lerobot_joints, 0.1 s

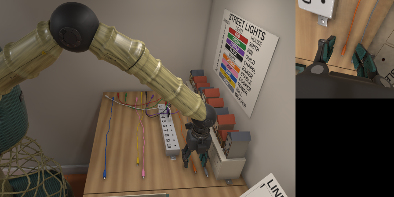R joints 127 18 -4 79 -9 -47 93, 851 -456 38, 0 2 -100, 97 -25 0, 60. Torso joints 557. Base. Camera 484 -939 718, 27 79 -55, 95 -32 1
{"j1.pos": 127.4, "j2.pos": 18.3, "j3.pos": -4.3, "j4.pos": 79.4, "j5.pos": -8.8, "j6.pos": -46.7, "j7.pos": 93.0, "grip.pos": 53, "t1.pos": 556.8, "forward.pos": 0.0, "left.pos": 0.0, "turn_left.pos": 0.0}

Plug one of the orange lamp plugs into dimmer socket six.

{"j1.pos": 127.3, "j2.pos": 18.3, "j3.pos": -4.4, "j4.pos": 79.7, "j5.pos": -8.7, "j6.pos": -46.1, "j7.pos": 93.2, "grip.pos": 53, "t1.pos": 556.7, "forward.pos": 0.0, "left.pos": 0.0, "turn_left.pos": 0.0}
